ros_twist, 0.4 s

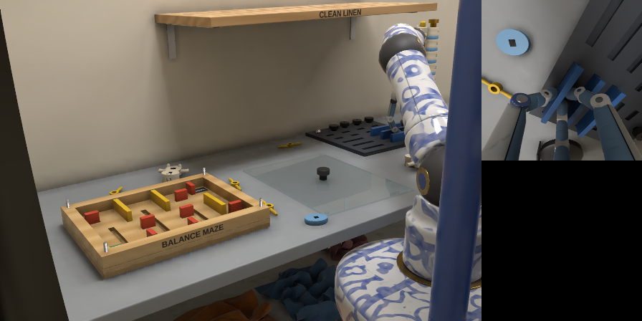R 507 -410 32, 1 0 -100, 100 -4 1, 13, tips 0 -16 147, 13 8 146, -10 7 147. Base. Camera -449 739 433, 81 -50 -32, -54 -84 -3

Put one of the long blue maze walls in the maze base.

twist: {linear: {x: -0.002, y: 0.001, z: 0.051}, angular: {x: -0.01, y: -0.05, z: 0.00}}
gripper: {position: 0.000}
thumb: {thumb_x: 0.000, thumb_y: 0.029, thumb_z: -0.018}
index: {index_x: -0.027, index_y: -0.018, index_z: -0.019}
middle: {middle_x: 0.027, middle_y: -0.020, middle_z: -0.020}
cmd_vel: {linear: {x: 0.000, y: 0.000}, angular: {z: 0.000}}
